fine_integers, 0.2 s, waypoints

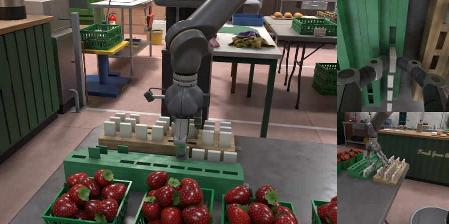R 636 100 72, 0 0 -100, -100 -3 0, 10, tips 0 -18 176, 30 123 159, 0 15 178, -30 120 160. Base. Camera 1423 217 500, -91 -18 -38, -20 98 2
63614,10035,7197,22565,-21842,-38,970,0,-1802,17560,3034,12288,15872,0,1498,17785,-3034,12043,16004,0,0,0

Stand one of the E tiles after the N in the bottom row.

63696,10037,7090,22574,-21858,-24,708,0,-1705,17517,3034,12286,15885,0,1349,17755,-3034,12051,15995,-19,0,0
